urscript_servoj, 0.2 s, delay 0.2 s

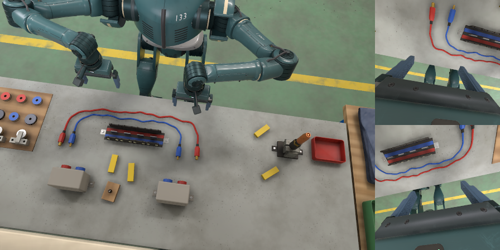R joints 117 52 -93 118 -67 98 -113, 367 -197 1050, 0 0 -100, 0 -100 0, 110. L joints 106 41 -88 113 -74 96 -107, 392 140 1016, 0 0 -100, 0 -100 0, 110. Torso joints 341. Base. Camera 842 140 1919, -38 0 -93, -13 99 5
servoj([2.0377, 0.9106, -1.6261, 2.0580, -1.1690, 1.7122, -1.9729]) # right
rq_move(0) # right
servoj([1.8527, 0.7219, -1.5423, 1.9735, -1.2911, 1.6835, -1.8696]) # left
rq_move(0) # left
set_torso([0.341])
set_base([0.000, 0.000, 0.0000])

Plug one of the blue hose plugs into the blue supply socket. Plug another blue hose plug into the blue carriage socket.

servoj([1.9916, 0.9517, -1.6503, 2.0396, -1.2669, 1.6854, -2.0507]) # right
rq_move(93) # right
servoj([1.8225, 0.7101, -1.5599, 1.9540, -1.3630, 1.6427, -1.8867]) # left
rq_move(88) # left
set_base([0.000, 0.000, -0.0001])
